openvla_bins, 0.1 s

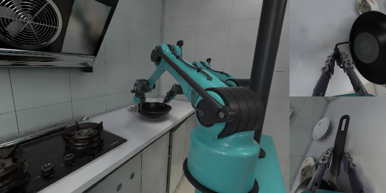R 227 45 1563, -23 48 85, 68 71 -21, 29. L -53 112 1177, -11 77 63, 56 -48 68, 18. Camera 458, 2 -98 -20

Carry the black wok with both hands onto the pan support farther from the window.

128 128 128 128 128 128 1 128 128 128 128 128 128 1
